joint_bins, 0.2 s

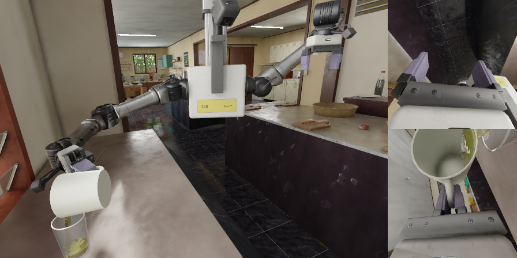R joints 60 58 -65 67 -13 50 4, 657 -393 191, 56 83 -8, -18 3 -98, 12. L joints -1 127 25 116 133 -91 35, 353 358 444, 0 0 -100, 0 -100 0, 94. Torso joints 274. Base. Camera 1119 -77 445, -96 -5 -29, -4 100 -4

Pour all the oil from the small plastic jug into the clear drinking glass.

124 124 134 118 140 138 130 0 128 128 128 128 128 128 128 255 128 128 128 128
